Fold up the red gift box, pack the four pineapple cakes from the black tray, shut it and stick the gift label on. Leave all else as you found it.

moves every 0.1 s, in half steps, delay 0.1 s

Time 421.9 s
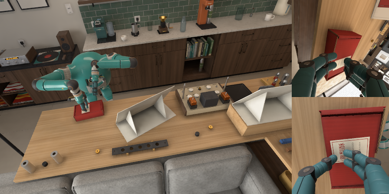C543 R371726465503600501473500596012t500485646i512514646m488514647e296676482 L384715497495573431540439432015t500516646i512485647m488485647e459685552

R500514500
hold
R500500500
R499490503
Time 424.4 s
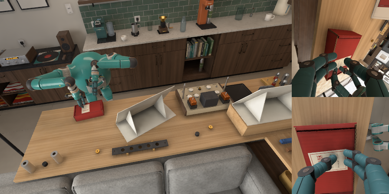C543 R361728476504600501473500596013t500484645i512514646m488515647e284677484 L383715497495573431540439432015t500516646i512485647m488485647e459685552

hold
R500498500
R501488497
R507488476
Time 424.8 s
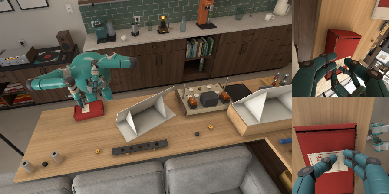C543 R361727476503600501473500596013t500484646i512514646m488515647e284677484 L384715497495573431540439432015t500516646i512485647m488485647e459685552

R512496457
R509510465e514500497
R504516486
R501510497
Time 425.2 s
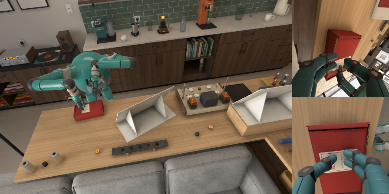C543 R363727470503600501473500596013t500484645i512514646m488515647e287677483 L384715497495573431540439432015t500516646i512485647m488485647e459685552

hold
R500500500
R499490498
R505488479
